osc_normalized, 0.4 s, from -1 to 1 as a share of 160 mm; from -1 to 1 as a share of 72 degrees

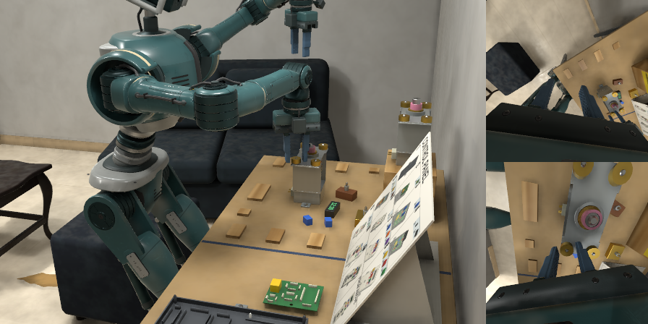R 439 -80 142, 1 1 -100, 93 37 1, 33. L 378 289 341, -1 1 -100, 70 -71 -1, 49. Base. Camera 686 -1379 649, -27 89 -37, 96 28 -3

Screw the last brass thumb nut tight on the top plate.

[-0.001, 0.004, 0.001, -0.005, -0.002, 0.713, 0.40, 0.000, 0.000, 0.000, 0.000, 0.000, 0.000, 0.11, 0.000, 0.000, 0.000]
